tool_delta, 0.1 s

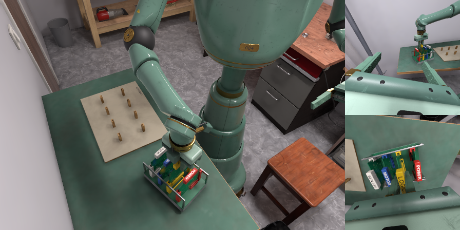R 27 659 360, 0 100 0, 72 0 -69, 13. L 449 488 427, -85 15 -51, -43 37 82, 110. Base. Camera 810, 0 76 65, 100 0 0

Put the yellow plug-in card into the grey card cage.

R499500523500500500487 L500500500 B500500500
